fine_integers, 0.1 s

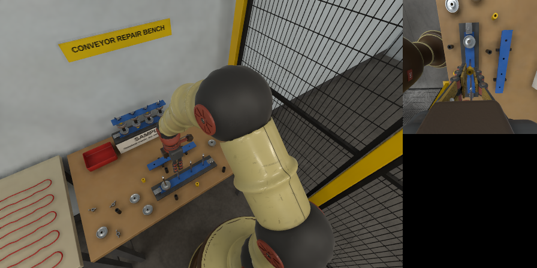R 483 154 164, 0 0 -100, 96 27 0, 16. Base. Camera 49 171 937, 59 -19 -78, -30 -95 0
48311,15396,16373,-18968,-24989,30,1559,0,0,0

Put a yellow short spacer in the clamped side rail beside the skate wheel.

48363,15289,16147,-18969,-24987,29,895,18,0,2
